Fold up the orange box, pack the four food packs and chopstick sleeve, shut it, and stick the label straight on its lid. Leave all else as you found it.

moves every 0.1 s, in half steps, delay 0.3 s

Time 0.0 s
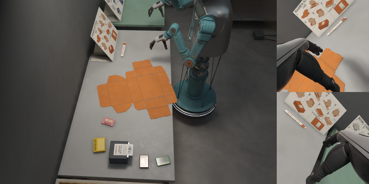C550 R531817736500600500401500511096t515488623i521606624m504606625e587817777 L532832646500600500599500489096t515512623i521394624m504394625e592839615

hold
R500494500 L500494500e502494504
R500478500e502484494 L500478500e507480512
R500462500e505470489 L500464500e511466516
R502460501e508466488 L502460501e514460516
R500470500e508472491 L500470500e513466513
Re504488493 L500486500e511484512
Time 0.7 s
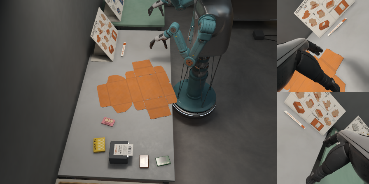C550 R530813736500600500401500511096t515488623i521606624m504606625e587815776 L532828646500600500599500489096t515512623i521394624m504394625e593837616

Le506496509
hold
hold
hold
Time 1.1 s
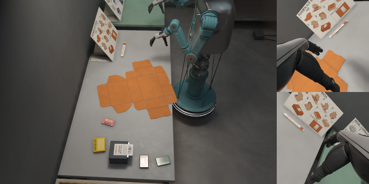C550 R531808736500600500401500511096t515488623i521606624m504606625e588810774 L532823646500600500599500489096t515512623i521394624m504394625e595830619

hold
B500502500
B499508501
B498517502
B496527502
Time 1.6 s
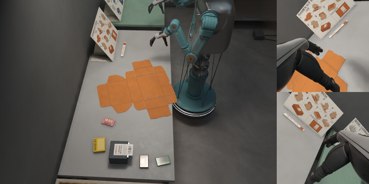C550 R531808736500600500401500511096t515488623i521606624m504606625e588810774 L532823646500600500599500489096t515512623i521394624m504394625e595830620

B495537503
B494545503
B493551504
B493556505
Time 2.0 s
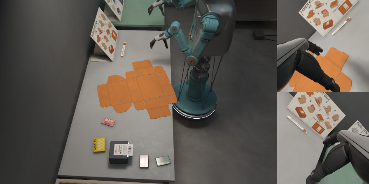C550 R530808727500600500401500511096t515488623i521606624m504606625e588810767 L533823637500600500599500489096t515512623i521394624m504394625e596830613

B492561505
B491565505
B491567505
B491567506
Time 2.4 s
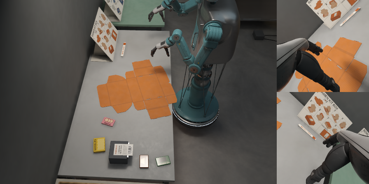C550 R530808706500600500400500510096t515488623i521606624m504606625e587810745 L534823615500600500600500490096t515512623i521394624m504394625e597830590

B492565506
B492562505
B492559505
B493554504
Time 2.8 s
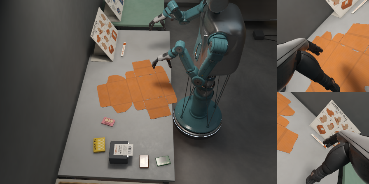C550 R530808670500600500400500508096t515488623i521606624m504606625e587810714 L535823580500600500600500492096t515512623i521394624m504394625e599830560

L500500500 B494548504
B495540503
B496532503
B497523502
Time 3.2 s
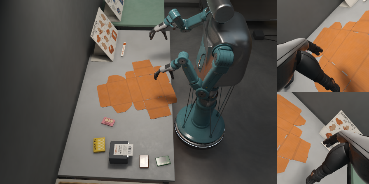C550 R531808643500600500400500506096t515488623i521606624m504606625e587810687 L537823553500600500600500494096t515512623i521394624m504394625e601830533

B498513501
hold
hold
hold
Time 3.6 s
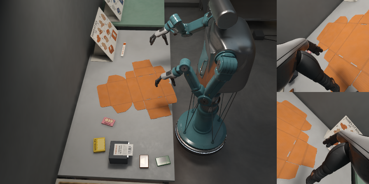C550 R531808629500600500400500506096t515488623i521606624m504606625e587810672 L538823539500600500600500494096t515512623i521394624m504394625e603830518

hold
hold
hold
hold
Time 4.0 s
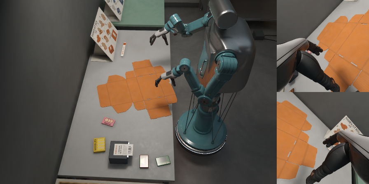C550 R531808629500600500400500505096t515488623i521606624m504606625e587810671 L538823539500600500600500494096t515512623i521394624m504394625e603830517

R477524502501492498500e508490522 L484520487501496498500t500497501i500503501m500504500e496500469
R455548504499486497500e514488530 L465540473500494496500t500491501i500509501m500509500e493498438
R438568507500480496500 L451556461499492494500t500488501i500511501m500512500e488492419
R431576508500478496500 L446562458500490496500t500489500i500512500m500512500e490490427
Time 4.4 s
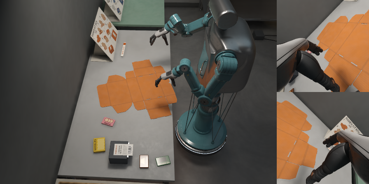C550 R531809629500600500400500505096t515488623i521606624m504606625e587810671 L538824539500600500600500495096t515512623i521394624m504394625e603830517

R428578508499476497500 L445566457500488496500t500489500i500510500m500511500e494492453
R428580508499476497500 L443566456500488496500t500491501i500506501m500504500
R427580510499476497500 L443566456500490496500t500498500i500501500m500501500
R427580510499476497500 L443568459500492496500t500495500i500502500m500502500
